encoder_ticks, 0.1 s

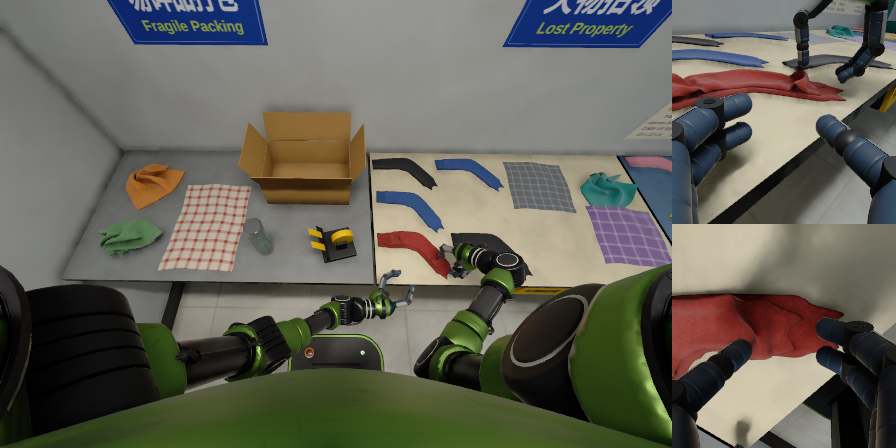R joints 45 -5 89 52 -80 90, 416 -396 848, 17 12 -98, -77 -60 -21, 46, tips 0 -32 145, 12 31 146, -12 31 147. L joints -55 6 39 134 -50 -56, 350 -233 846, 67 -74 -9, -74 -67 0, 46, tips 0 32 145, 12 -31 147, -12 -31 146. Torso joints 760. Base. Head 0 62. Camera 97 -2 1747, 47 0 -88, 0 -100 0
2562,1995,3058,2645,1132,3067,46,0,-32,145,12,31,146,-12,31,147,1427,2119,2493,3578,1479,1408,46,0,32,145,12,-31,147,-12,-31,146,760,0,0,2048,2048,2754

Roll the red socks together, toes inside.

2561,1995,3058,2645,1132,3067,46,0,-32,145,12,31,146,-12,32,146,1428,2121,2488,3576,1475,1406,47,0,32,145,12,-31,147,-12,-31,146,760,0,0,2048,2050,2754
